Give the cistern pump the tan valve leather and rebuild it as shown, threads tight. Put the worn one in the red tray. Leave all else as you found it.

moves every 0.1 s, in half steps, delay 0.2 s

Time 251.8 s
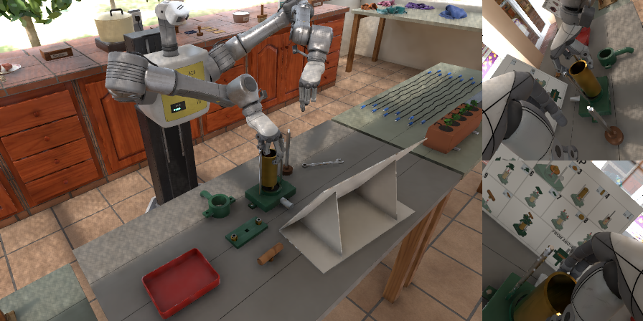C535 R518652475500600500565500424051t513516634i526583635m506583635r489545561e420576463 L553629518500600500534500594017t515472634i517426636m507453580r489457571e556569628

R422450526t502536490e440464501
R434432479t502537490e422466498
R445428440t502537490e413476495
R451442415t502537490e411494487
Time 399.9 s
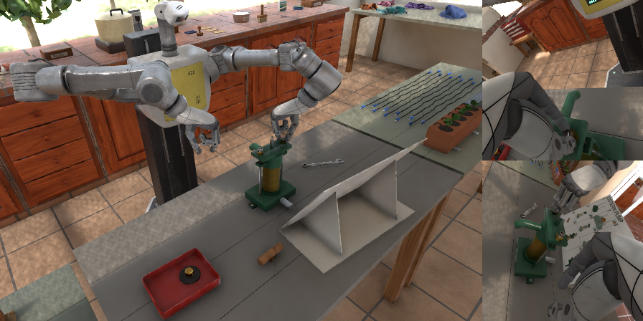C535 R471629448500600500598500518011t515531634i516570635m507547580r489543571e361580458 L531640480500600500599500486001t517461634i518437636m507452567r489454560e545598557

hold
L500500504500490500500i500499499
L500500502500450500500t500501500e531492544
L500500504500410500500t500504500i500497499
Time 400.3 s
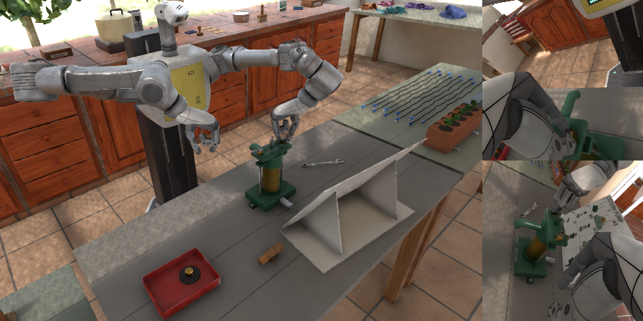C535 R471629448500600500598500518011t515531634i516570635m507547580r489543571e361580458 L531640480500600500599500488003t516462634i517435636m507451567r489454560e545598557

L501498508498388500500t499506500i499495500m500500502r500501504e559462610
L501496508498382500500t499505500i499495500m500501507r500503506e542448609
L498496504496386500500i499498500m500501505r500502508e521434595
L496496502496392500500m500501508r500501506
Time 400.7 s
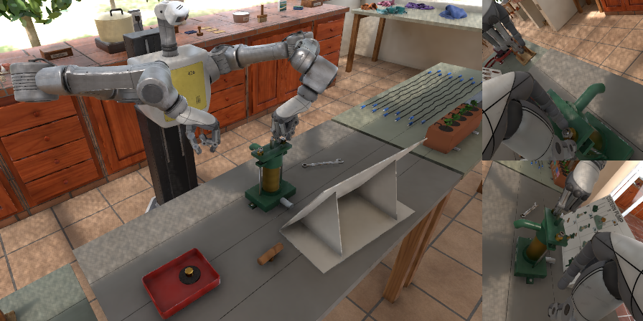C535 R471629448500600500598500518011t515531634i516570635m507547580r489543571e361580458 L531640480501600501588499548009t516467634i517431635m507452568r489454562e554593572

L496498502496402500500r500500505e478408550
L496496502496410502500m500500505e458400525
L496496504496414500500i500501500
L498498504498414498500m499500502e441418490
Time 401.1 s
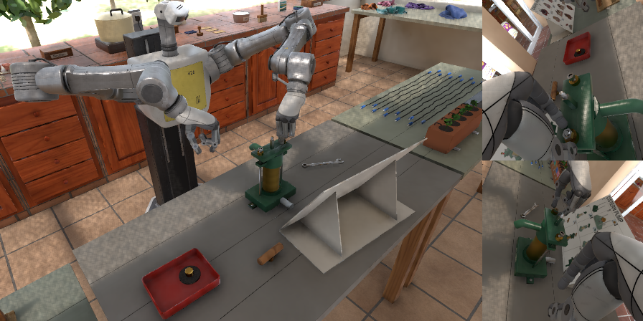C535 R471629448500600500598500518011t515531634i516570635m507547580r489543571e361580458 L531640479500600501532499595011t515468634i516429635m507453577r489456570e555577587

L498500504498414498500m499500502e440434477
L498498502498408498500
L498498502498396498500e438462445
L500498502500386498500
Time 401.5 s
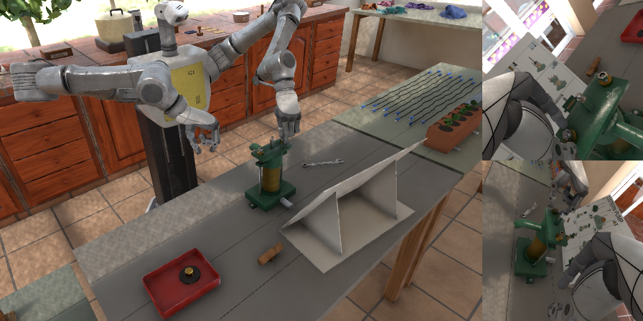C535 R471629448500600500598500518011t515531634i516570635m507547580r489543571e361580458 L531640480499600501471499596011t515468634i516430635m506453579r489456571e543559587

L500498502500382498500e411472411
L498496500502382498500
L498496502502382496500
L498498502502382496500e414522398
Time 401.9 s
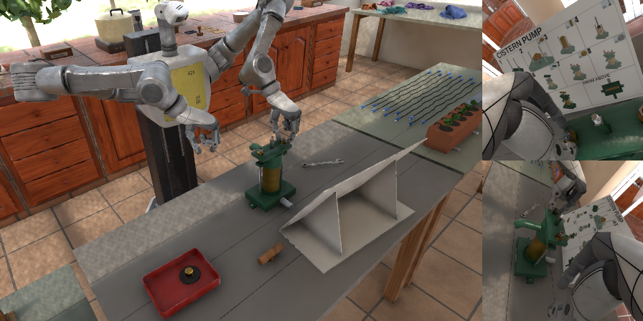C535 R471629448500600500598500518011t515531634i516570635m507547580r489543571e361580458 L531640480498600499411499546011t515468634i516430635m506453580r489456571e529552575

L498498502502382498500
L496498502504382498500
L496500504504382500500e449572410
L496500504504402500500
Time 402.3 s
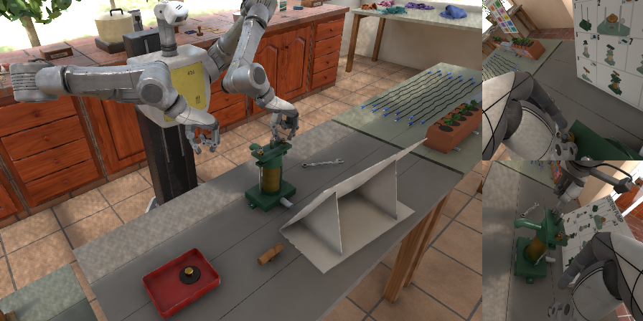C535 R471629448500600500598500518011t515531634i516570635m507547580r489543571e361580458 L531640479499600498406499465011t515468634i516430635m506453580r489456571e513554557

L496498504502448500500
hold
hold
hold
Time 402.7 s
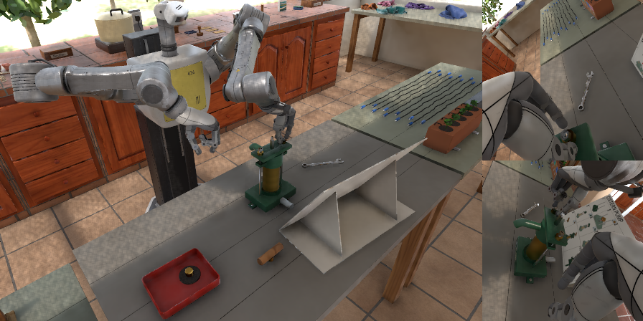C535 R471629448500600500598500518011t515531634i516570635m507547580r489543571e361580458 L531640479500600500438500421011t515468634i516430635m506453580r489456571e506565545

L500500502
Li500501500
L500500502500498500500t500497500i500504500
L500498504
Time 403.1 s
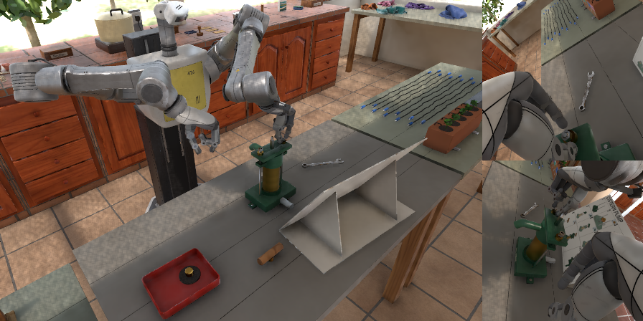C535 R471629448500600500598500518011t515531634i516570635m507547580r489543571e361580458 L531640480500600500438500421011t515468634i516430635m506453580r489456571e506565544

Li500505500
L500498504500502500500t500497501i500505500
Li500505500
Lt501497500i501505500
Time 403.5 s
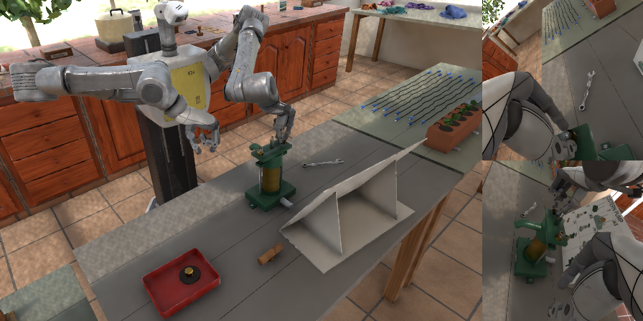C535 R471629448500600500598500518011t515531634i516570635m507547580r489543571e361580458 L531640480500600500439500421006t516466634i517434635m506453580r489456571e506565544

L500498504500508500500t501495500i500500499
L498498504500518500500t500497499i500503499
L498498504500534500500t501492498i501508498m500500499r500500499
L500498504500548500500t501488496i502514496m500500496r500500497
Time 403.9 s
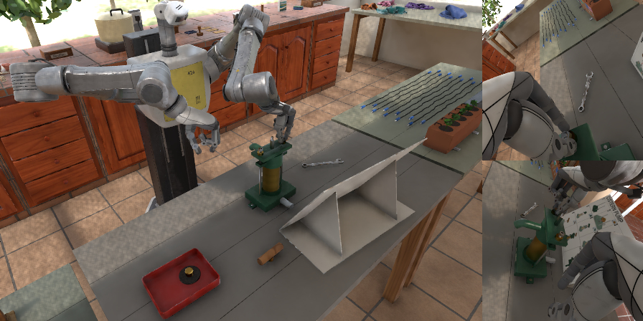C535 R471629448500600500598500518011t515531634i516570635m507547580r489543571e361580458 L531640480500600500435500424002t516463635i517436636m506453580r489456571e506565545

L500498504498572500500t501486495i503517494e517462541
L500498504498594500500t501486495i503515494m500500497r500500497
L500498504498606500500t501485495i503515494m500500497r500500497
L500498504498608500500t501485495m500500497r500500497e562466575
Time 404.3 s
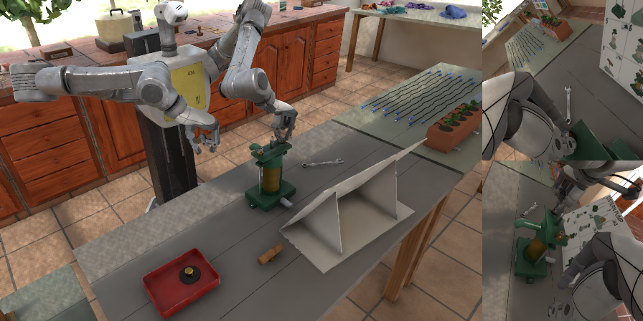C535 R471629448500600500598500518011t515531634i516570635m507547580r489543571e361580458 L531640480500600500410500456001t516462634i517438636m506453577r489456568e508559551

L500498504498610502500t502485495i502514495m500500497r500500497
L500498504498610502500t501485495m500500497r500499497e581496584
L500498504498610502500t502485495m500500497r500499497
L500498504498608502500t502485495m500500497r500499497e586526580
